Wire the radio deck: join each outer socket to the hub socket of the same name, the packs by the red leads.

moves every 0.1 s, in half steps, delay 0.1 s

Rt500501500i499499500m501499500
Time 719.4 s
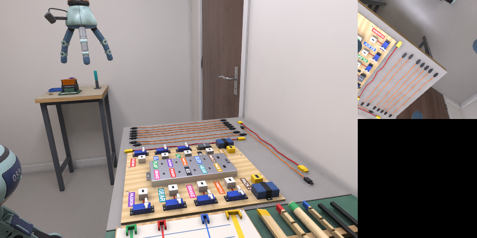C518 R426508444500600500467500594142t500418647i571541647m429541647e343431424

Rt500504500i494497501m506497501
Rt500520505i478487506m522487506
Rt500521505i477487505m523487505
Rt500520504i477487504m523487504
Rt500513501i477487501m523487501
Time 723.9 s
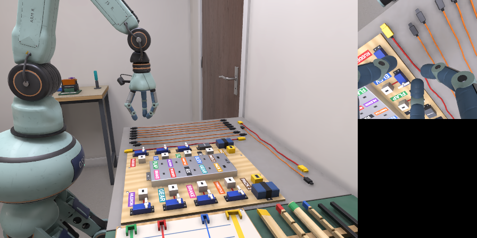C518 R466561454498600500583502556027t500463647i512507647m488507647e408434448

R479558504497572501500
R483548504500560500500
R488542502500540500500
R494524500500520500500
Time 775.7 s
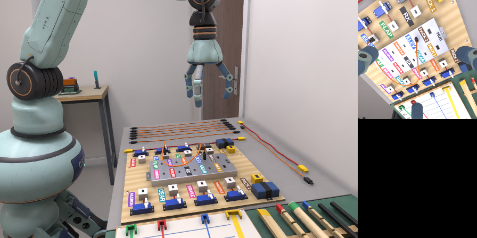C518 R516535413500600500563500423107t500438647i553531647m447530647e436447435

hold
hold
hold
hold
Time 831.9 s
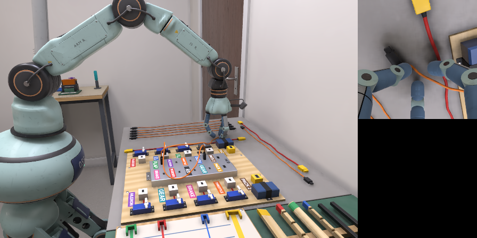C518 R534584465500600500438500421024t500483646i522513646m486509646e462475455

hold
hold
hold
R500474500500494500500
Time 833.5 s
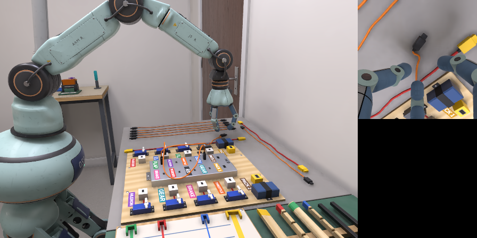C518 R535577466501600501550501414032t500483647i532519647m485509647e460472455

R502498501499430497500
R502496501500432500500
R504496501500434500500
R504498501499448497500
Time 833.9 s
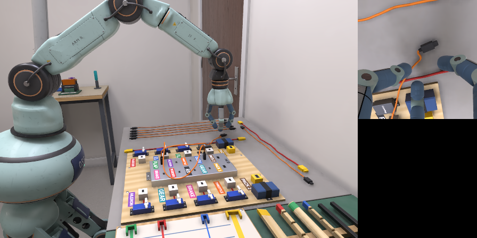C518 R536576466501600502587500451032t500483647i532519647m485509647e460472455

R500500500499466497500
R500500500500484500500
R500500500
hold
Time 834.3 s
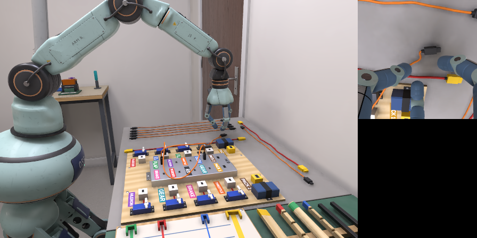C518 R536576466502600502597499477032t500483647i532519647m485509647e460472455

R500500500500500500500
Rt500502500i504502500m502499500
hold
hold
hold
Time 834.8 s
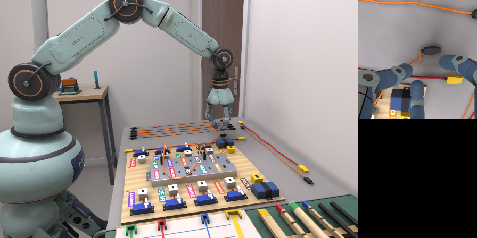C518 R536576466502600502597499477032t500485646i535520647m486508647e460472455

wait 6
R502518501499500502500
R504536501497502503500
R506540502
R504532501
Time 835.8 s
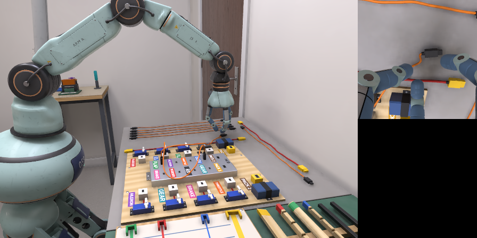C518 R536580466500600501597500476032t500485646i536521647m487508647e462474455

R500526500
R500520500
R500512500
R500504500499500502500
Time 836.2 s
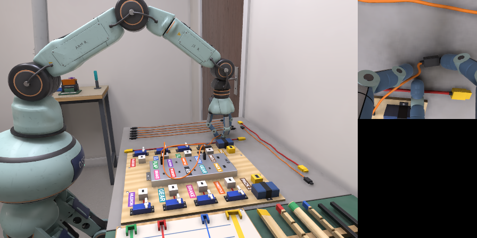C518 R537585467500600500597500476032t500485646i536521647m487508647e464478456

R498502499i500499499
hold
Ri499499499
Ri499498500m500500499
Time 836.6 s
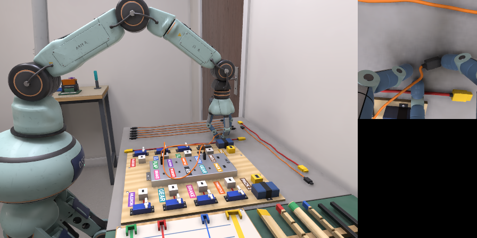C518 R537586467500600500597500476032t500485646i536521646m487508647e464478456

Ri498498501m499499499
Ri498499502
Rt500501500m501499500
Rt500507500i499500502m506497501
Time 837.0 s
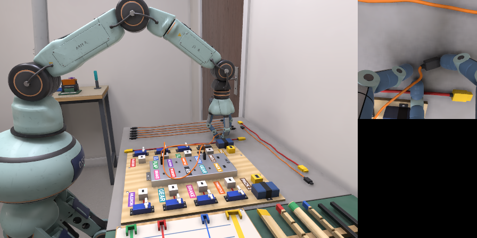C518 R537586467500600500597500476031t500485646i535520647m486507646e464478456

hold
Ri501500500
Ri501500499
Ri502501498
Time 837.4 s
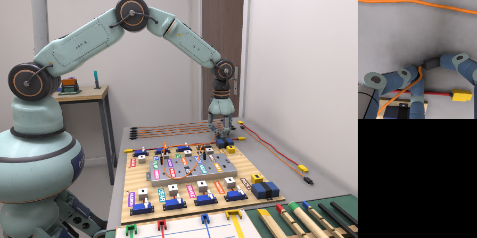C518 R537586467500600501597500476023t500492647i535520647m492505647e464478456

Ri502501497
Rm502499500
Ri501500499m502499499
Ri500500501
Rm502498499
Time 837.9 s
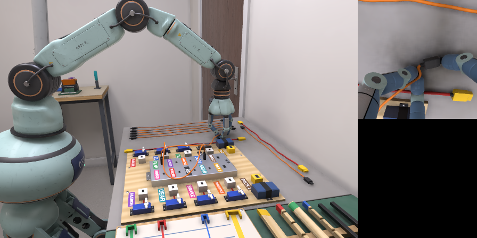C518 R537586466500600500597500476024t500492647i537521645m493504647e464478456

Ri499499502m502498499
Ri498499502
Rt500501500i497498502m501499499
Ri497498502m499500500
